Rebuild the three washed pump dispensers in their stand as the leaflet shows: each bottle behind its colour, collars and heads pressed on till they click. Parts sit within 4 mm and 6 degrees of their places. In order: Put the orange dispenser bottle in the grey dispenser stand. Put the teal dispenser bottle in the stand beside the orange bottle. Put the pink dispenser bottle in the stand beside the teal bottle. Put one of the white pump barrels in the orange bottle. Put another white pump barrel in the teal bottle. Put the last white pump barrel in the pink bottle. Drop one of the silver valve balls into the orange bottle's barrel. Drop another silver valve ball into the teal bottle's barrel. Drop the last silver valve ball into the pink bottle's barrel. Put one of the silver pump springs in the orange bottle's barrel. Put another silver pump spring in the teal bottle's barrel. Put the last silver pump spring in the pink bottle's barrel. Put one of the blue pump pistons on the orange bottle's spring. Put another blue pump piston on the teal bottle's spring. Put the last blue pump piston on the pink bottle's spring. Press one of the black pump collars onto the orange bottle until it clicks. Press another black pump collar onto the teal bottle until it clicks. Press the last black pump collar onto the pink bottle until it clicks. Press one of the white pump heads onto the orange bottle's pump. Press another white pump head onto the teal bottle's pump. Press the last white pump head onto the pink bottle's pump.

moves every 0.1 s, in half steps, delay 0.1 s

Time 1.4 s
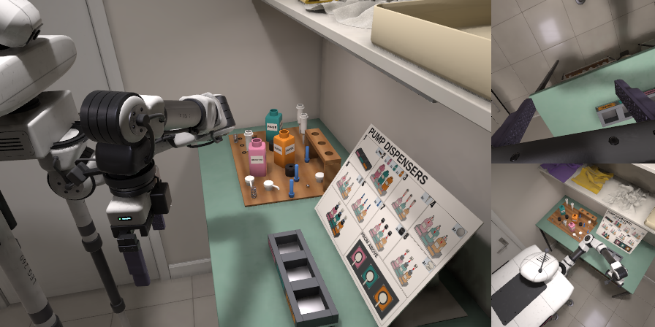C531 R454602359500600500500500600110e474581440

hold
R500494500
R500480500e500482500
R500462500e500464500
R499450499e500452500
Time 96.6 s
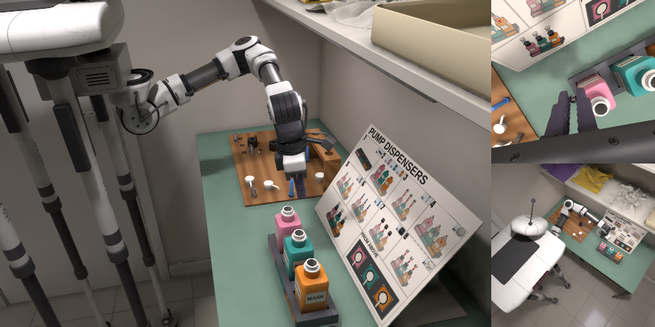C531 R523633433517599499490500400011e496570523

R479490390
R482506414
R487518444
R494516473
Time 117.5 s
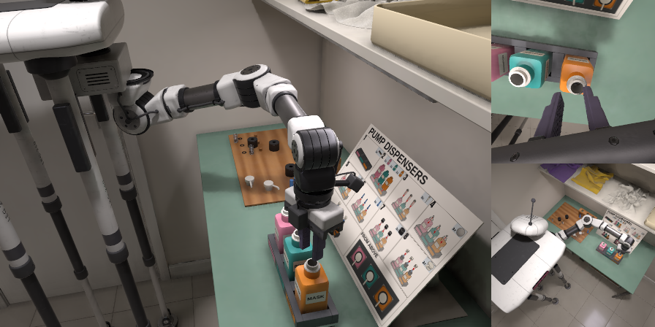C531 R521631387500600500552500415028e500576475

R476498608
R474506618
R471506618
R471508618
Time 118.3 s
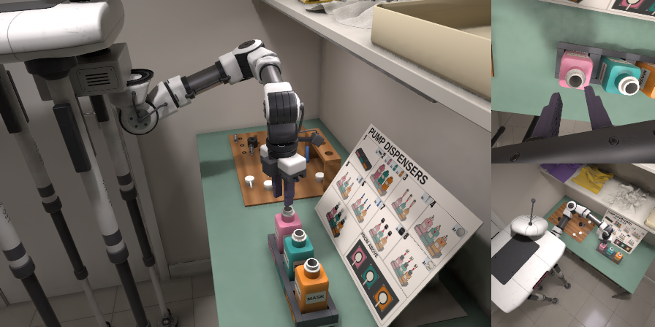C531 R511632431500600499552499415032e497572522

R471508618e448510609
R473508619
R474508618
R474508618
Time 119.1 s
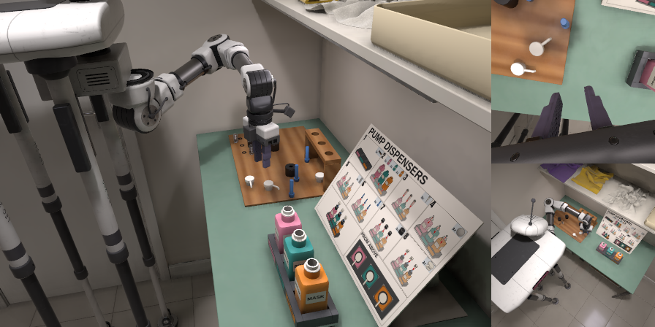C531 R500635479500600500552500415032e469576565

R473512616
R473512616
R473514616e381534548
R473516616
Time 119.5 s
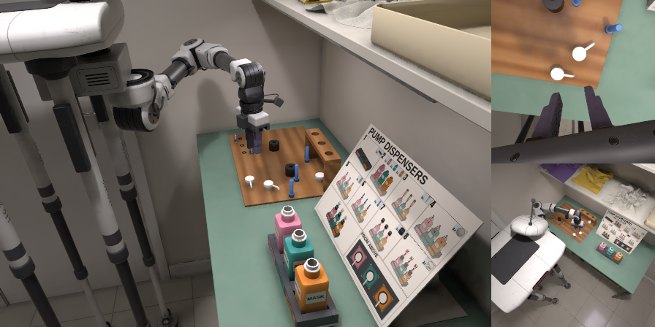C531 R495637503500600500552500415032e445581579

R474520615
R473520613
R473522613
R474524615
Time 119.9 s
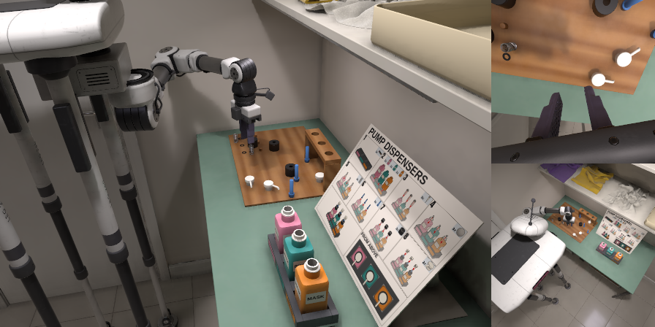C531 R490641526500600500552500415032e421588585

R474526615
R473528613e415530493
R473528613
R473528613
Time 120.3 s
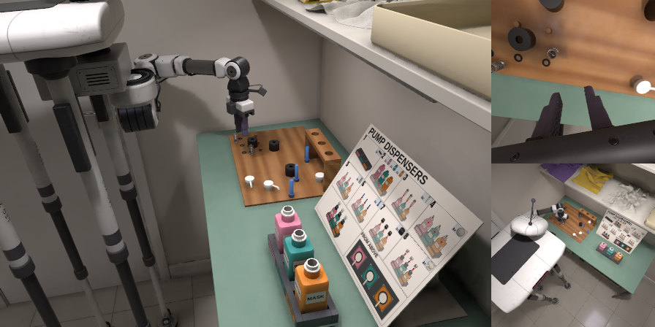C531 R485646550500600500552500415032e401593585

R475528612
R475530612
R476532608
R482536581
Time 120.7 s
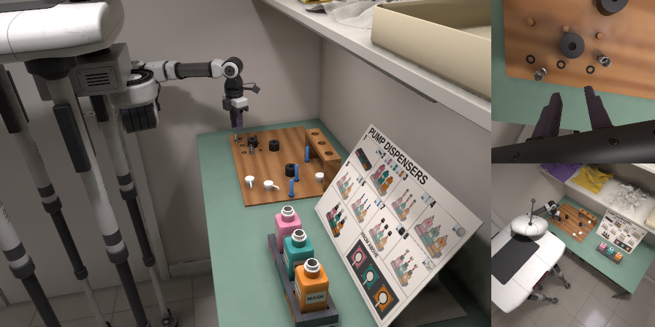C531 R480652573499600500552500415032e390597582

R489536550
R496526522
R498510507
hold
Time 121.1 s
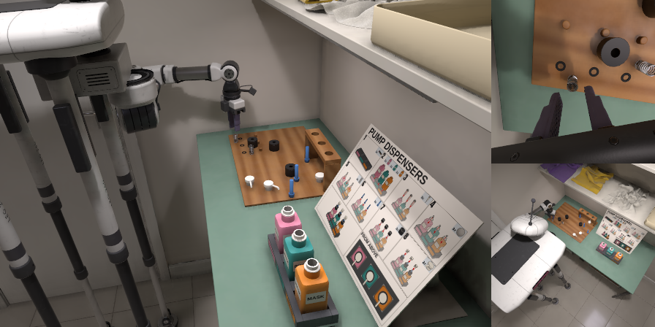C531 R477658585499600500552500415032e386600581

hold
R503512500
R503524500
R501528499
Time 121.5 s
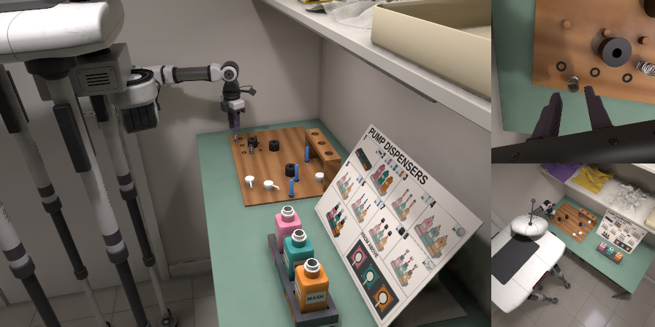C531 R477659585500600500552500415032e386601581

R500524500
R500524500e499520499
R500522500
R500514500
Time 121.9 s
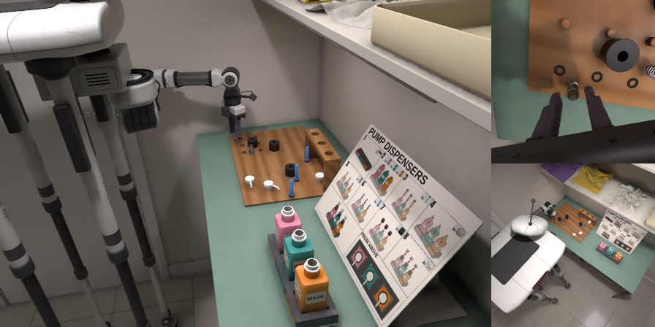C531 R477664585500600500552500415032e387604581

hold
hold
R500500500500500500478
hold
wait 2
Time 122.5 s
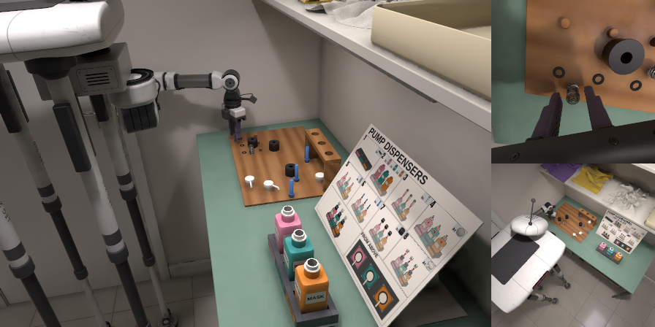C531 R477666585499600500552500415032e387605581

hold
hold
hold
hold
R502478493500500500493
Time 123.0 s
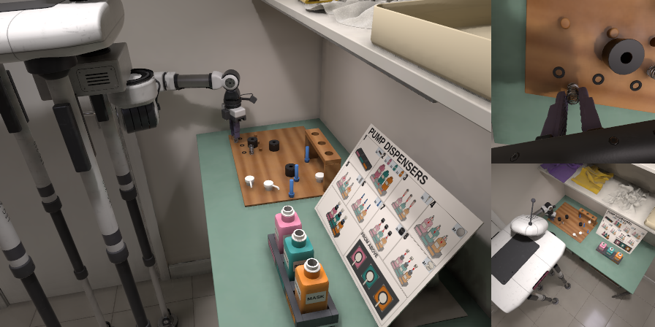C531 R477666585499600500552500415017e387605581

R504454483
R511444458
R518450430
R523456406
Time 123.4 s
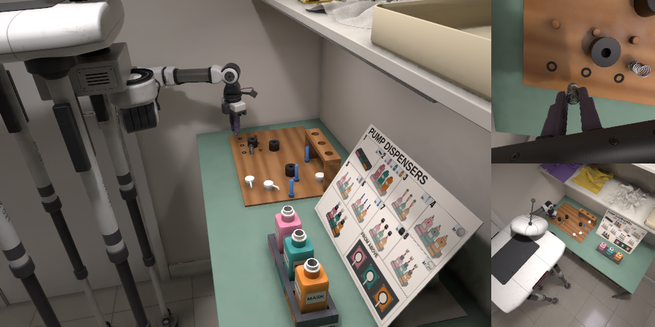C531 R479658579500600500553500415017e387601582

R525460394
R527462389
R528462388
R527464389e570486512
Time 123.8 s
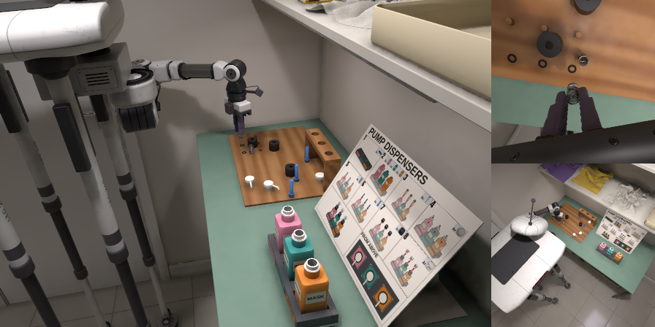C531 R484650558500600501552501415017e395596584

R527466389e579484510
R527468387
R528470385
R528470385
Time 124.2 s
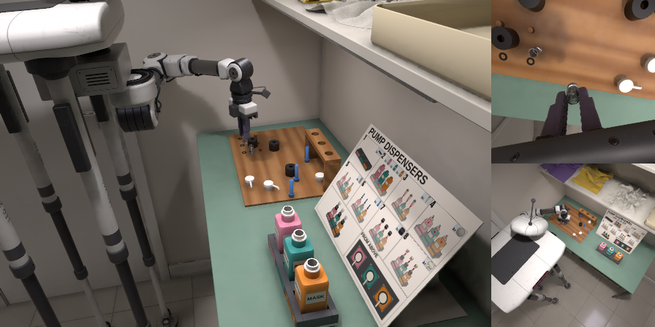C531 R489643535500600501552501415017e412592586

R527474387
R527476387
R528478385
R528480385e620472456
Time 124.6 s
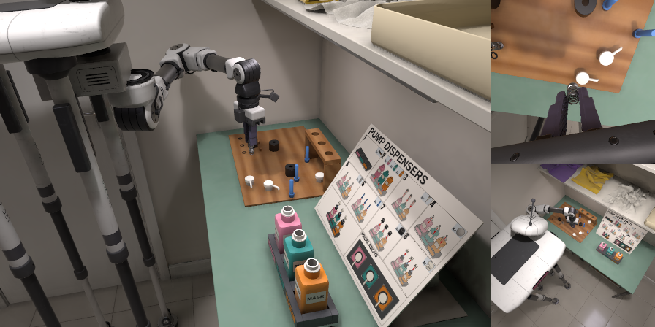C531 R494637512500600501552501415017e434585583

R528480385e619476446
R528482385
R528484385
R527486384
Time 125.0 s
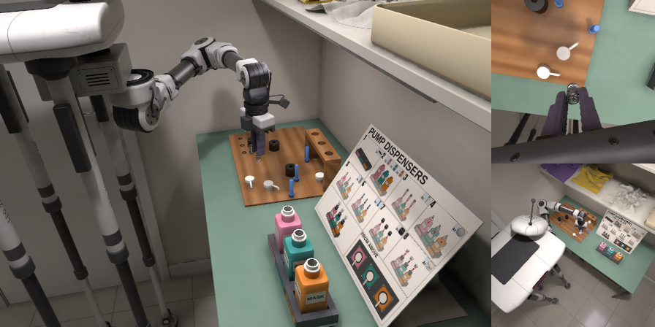C531 R500633488499600501552501415017e459579572

R527486384
R527486384
R530488384e583488404
R530488384e575490398
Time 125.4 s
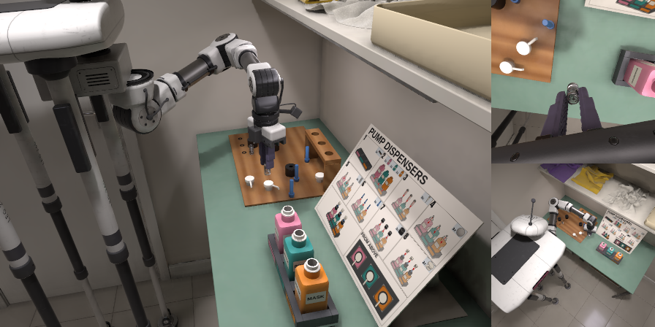C531 R505631464499600500552501415017e479573554

R528488385e565490396
R528486385e555490394
R527484384e548492389
R528486385e541496387
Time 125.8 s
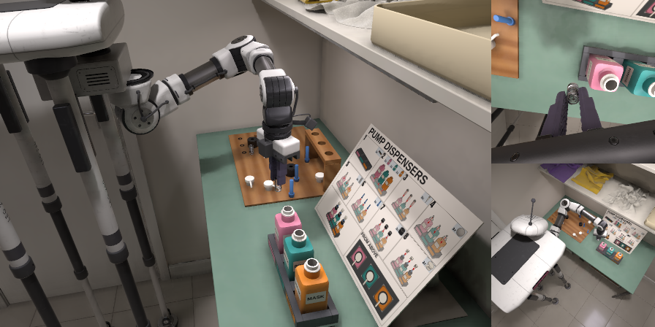C531 R511628440499600500552501415017e493571533

R530486384
R528488385
R528492391
R523506415
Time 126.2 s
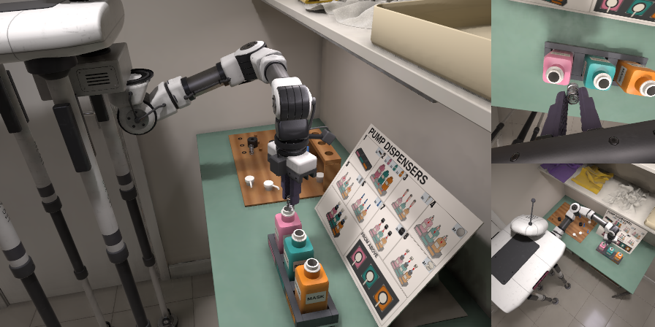C531 R516625417499600500552501415017e500570509

R516518443
R508518474
hold
hold
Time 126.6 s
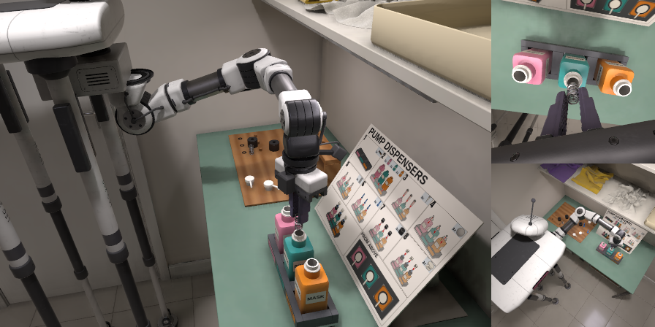C531 R518628406500600500552500415017e501572496

hold
R501510501
R501522501
R501524501
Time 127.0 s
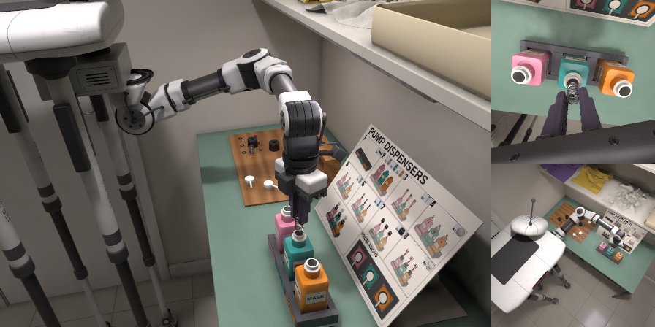C531 R518629406500600500552500415017e501573496

R500518500
R500510500
hold
hold
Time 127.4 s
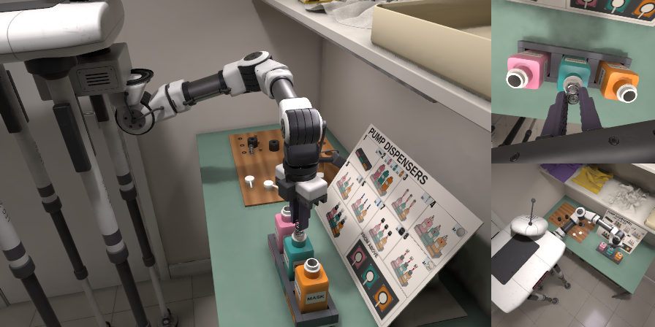C531 R518632406500600500552500415017e502574496

hold
R500510500
R499522501
R499528501
R500522500500500500511
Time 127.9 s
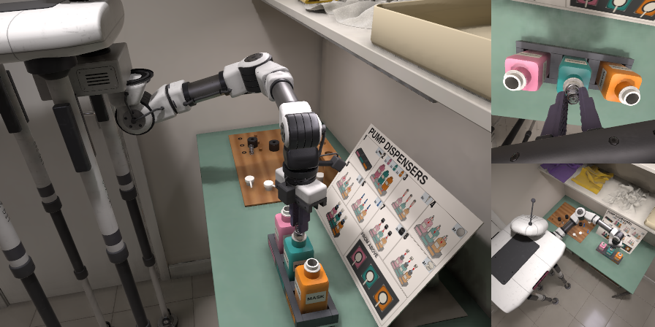C531 R518635406500600500552500415017e502575496

R500512500
hold
hold
hold
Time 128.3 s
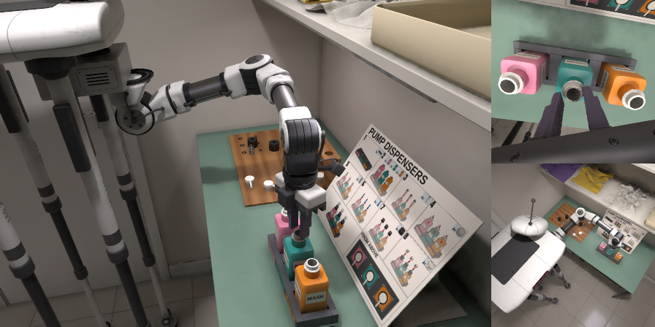C531 R518637406500600500552500415028e502577496

hold
R498480504
R495462512
R488460538
R484476566500500500504
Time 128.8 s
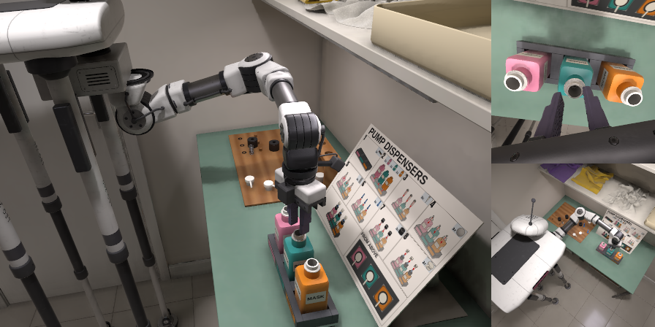C531 R518633407500600500552500415028e502575497

R483496594e487494593
R480510609e482504605
R479516616501500501500e475506612
R479516616e466504612
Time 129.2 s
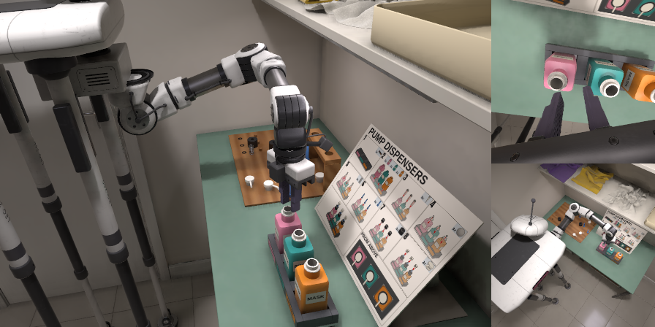C531 R515631424500600499552499415032e499573515

R480514615e459506607
R480516615
R481516617
R479516616
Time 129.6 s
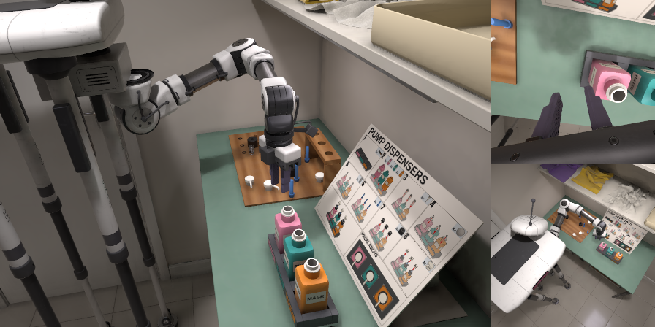C531 R511635448500600500552500415032e491574537

R479516616
R479516616
R481516617e415520588
R480514615e408524583
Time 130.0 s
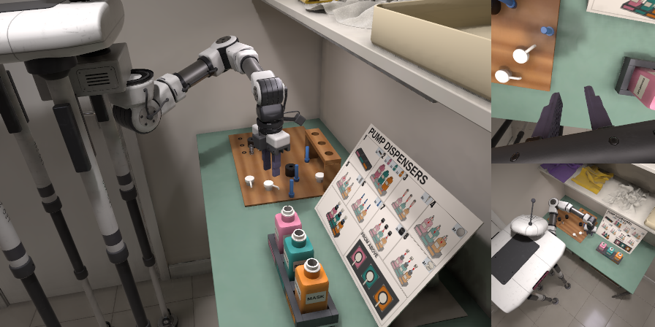C531 R507638472500600500552500415032e476576558

R480514615
R480516615
R480516615
R480516615
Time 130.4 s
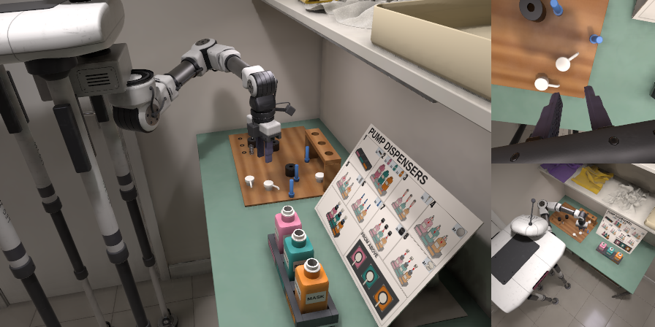C531 R503641496500600500552500415032e456580574

R480516615
R480516615e392524536
R480516618e397526526
R479516616
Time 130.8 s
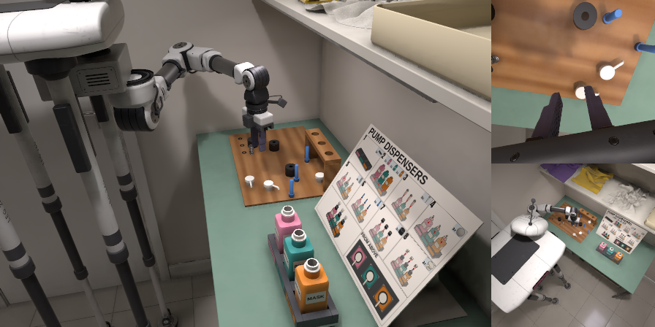C531 R499644519500600500552500415032e434584583

R480516615
R482520614
R482528611
R484540601
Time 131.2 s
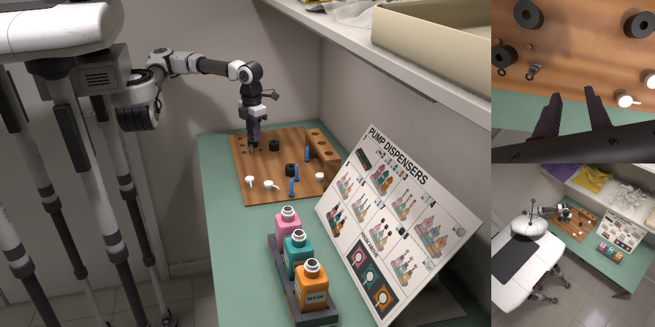C531 R495648543499600500552500415032e415589585

R487548572
R492550542
R496534517
hold
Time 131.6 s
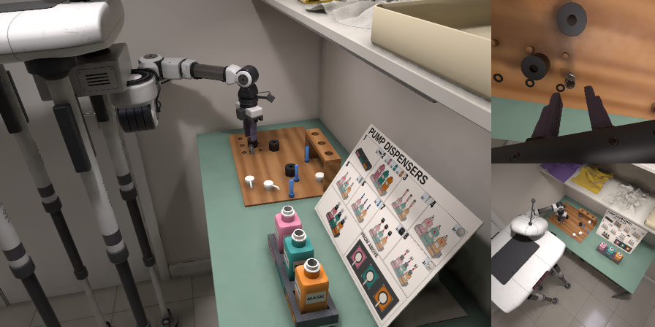C531 R493657559499600500552500415032e406593585

hold
hold
hold
R501512501
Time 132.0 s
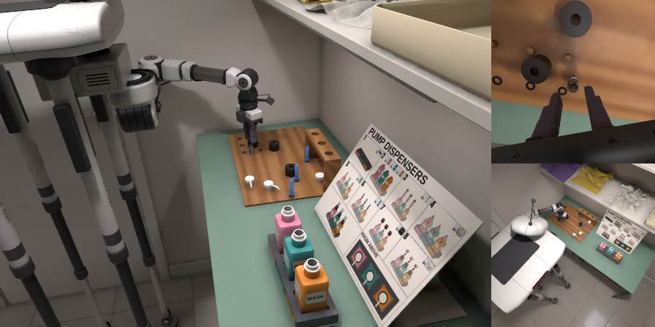C531 R493658559499600500552501415032e406594585

R500524500
R500528500
R500526500
R500524500
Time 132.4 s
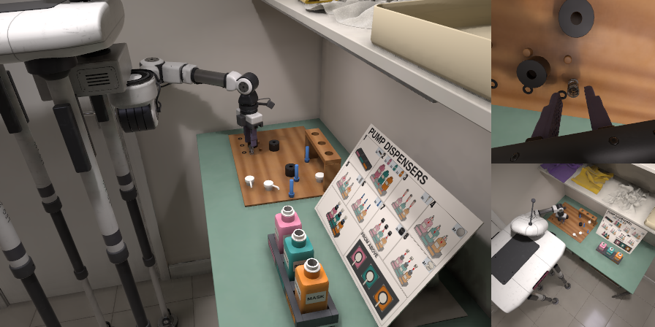C531 R493663559499600500552501415032e406596586

R501522499e499518501
R500514500
hold
hold
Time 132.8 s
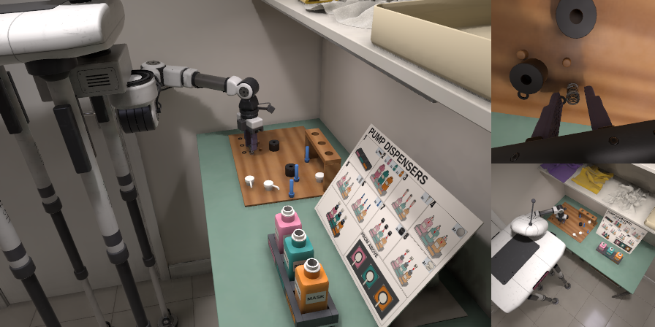C531 R493666559499600500552501415032e406599586

R500500500500500500478
hold
hold
hold
hold
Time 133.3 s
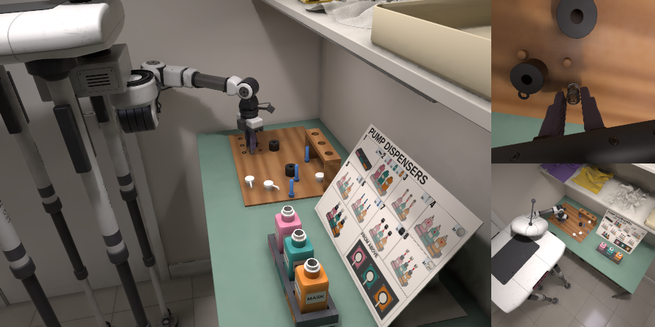C531 R493666559499600500553501415017e406599586

hold
R500500500500500500493
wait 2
R502478493
R502456482
R508446455
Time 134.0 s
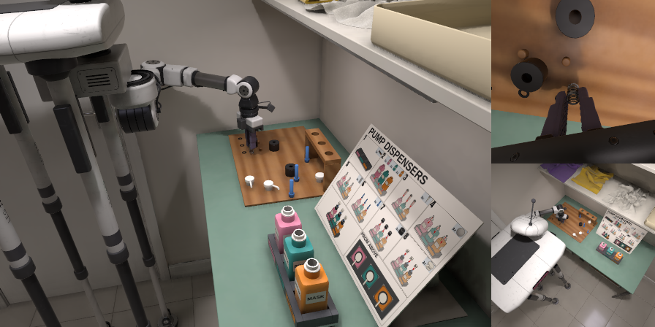C531 R493664558499600500553500415017e407598586

R512452427
R518460403
R520468391
R521470386
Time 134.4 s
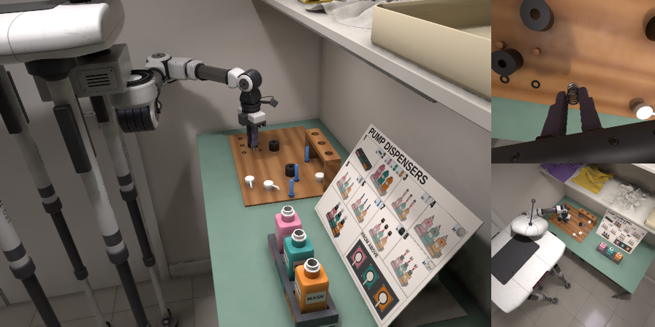C531 R495654543500600501552501415017e414592586

R520470388e591488490
R518470386
R518470386
R521470386
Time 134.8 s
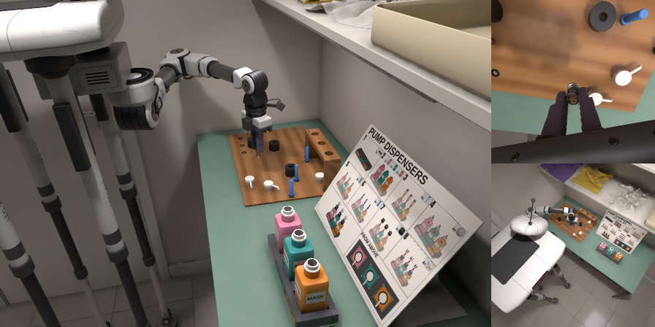C531 R499648520499600501552501415017e432589584

R521470386
R521470386
R520470385
R520470385
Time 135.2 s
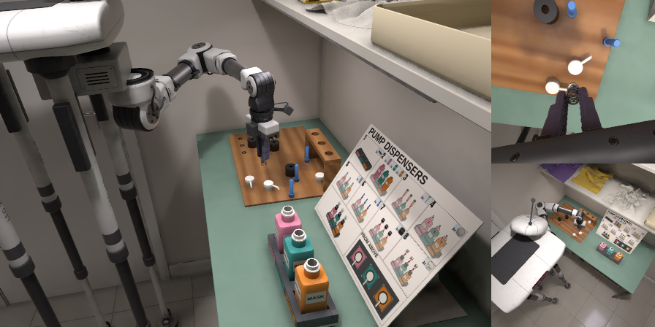C531 R503642496499600501553501415017e454584576

R520470388
R520470388e590482421
R520470388
R520470385
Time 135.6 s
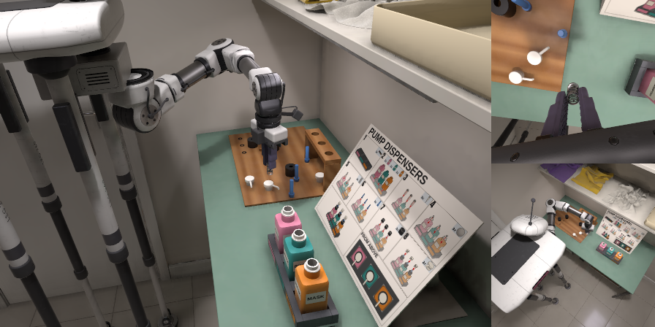C531 R507636473499600501552501415017e474578561

R521470386
R521470386
R520470388
R520470388
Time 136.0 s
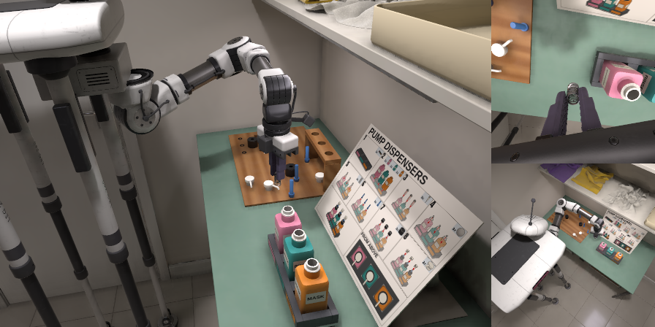C531 R511630450499600500552501415017e489573541

R518476392
R514494414e530502419
R510510442e521512446
R507514472
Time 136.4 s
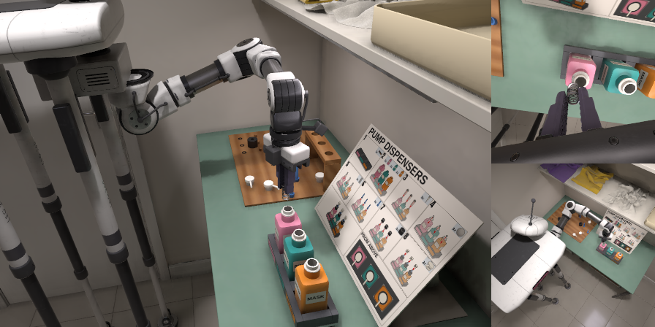C531 R513627430499600501552501415017e497571520

hold
hold
hold
R500510503
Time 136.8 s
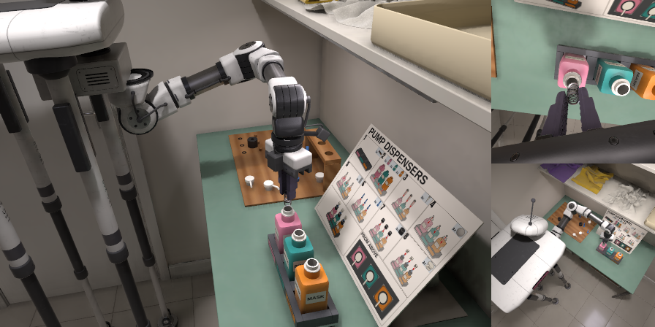C531 R514628428500600500552500415017e498572517

R503520503
R503524503
R501518501
R500510500
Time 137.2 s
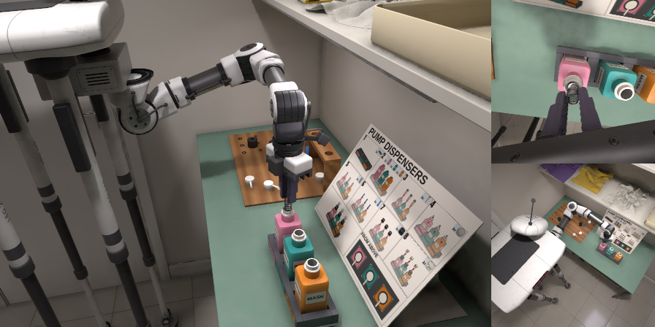C531 R515631428499600500552500415017e499574518

hold
hold
hold
R500512500
R499522499
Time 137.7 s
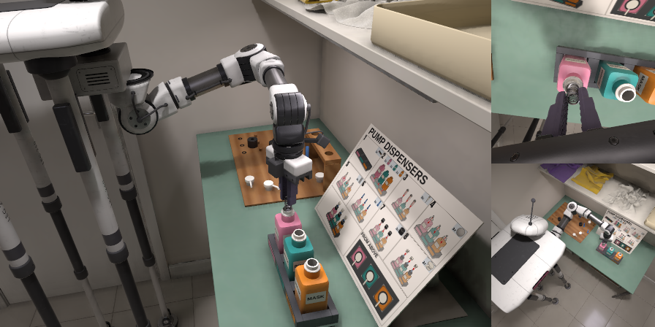C531 R515632428500600500552500415017e499574518

R500526497
R500522497500500500511
hold
hold
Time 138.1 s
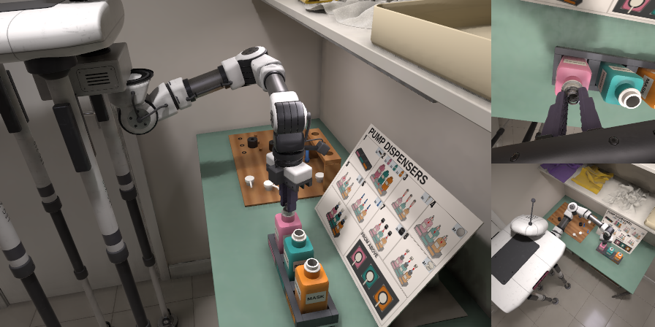C531 R515637428499600500552500415017e500576517

R500500500
hold
hold
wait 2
R498478504
